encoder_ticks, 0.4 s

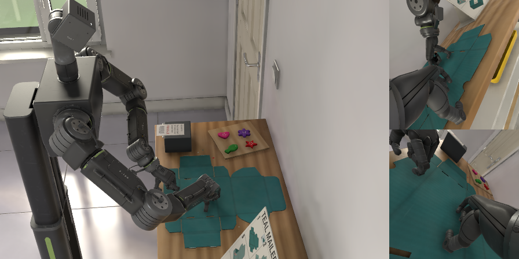R joints 51 31 -86 80 80 -37 -36, 470 -44 0, 0 -1 -100, 23 97 -1, 27, tips 13 12 90, 13 66 90, 5 37 61, -8 34 54, -18 33 49. L joints 31 36 -93 117 -12 -64 74, 326 20 7, 9 -4 -99, -89 44 -10, 30, tips 13 -10 91, 13 -69 91, 5 -36 63, -9 -34 56, -18 -33 50. Torso joints 889. Base. Camera 363 -1424 1397, 4 80 -60, 100 -6 -2
2626,2396,1067,2964,2957,1629,1638,27,13,12,90,13,66,90,5,37,61,-8,34,54,-18,33,49,2401,2454,991,3381,1917,1315,2892,30,13,-10,91,13,-69,91,5,-36,63,-9,-34,56,-18,-33,50,889,0,0,2048

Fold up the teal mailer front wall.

2612,2383,1071,2930,2987,1639,1592,29,13,12,90,12,68,91,5,37,61,-8,34,54,-18,33,49,2403,2446,996,3346,1923,1341,2892,30,13,-10,90,13,-69,91,5,-36,62,-9,-34,56,-18,-33,50,888,0,0,2048
